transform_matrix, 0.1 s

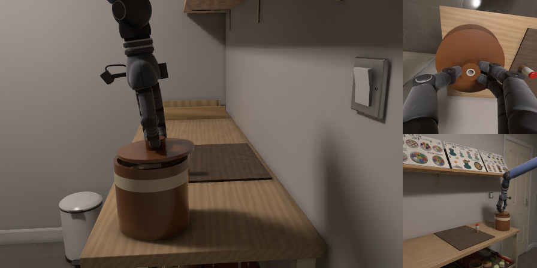R 428 -858 207, 10 -6 -99, 65 76 2, 32, tips 0 -28 176, 15 27 178, -15 26 178. Base. Camera -43 -1453 400, 70 67 -24, 69 -72 -2
matrix: -0.755 0.648 0.102 0.428 0.645 0.762 -0.061 -0.858 -0.118 0.020 -0.993 0.207; gripper: 0.032; thumb: 0.000 -0.028 0.176; index: 0.015 0.027 0.178; middle: -0.015 0.026 0.178
base: 0.000 0.000 0.000

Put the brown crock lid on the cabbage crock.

matrix: -0.754 0.648 0.103 0.420 0.646 0.761 -0.062 -0.852 -0.118 0.020 -0.993 0.202; gripper: 0.018; thumb: 0.000 0.002 0.163; index: 0.015 0.003 0.169; middle: -0.015 0.001 0.169
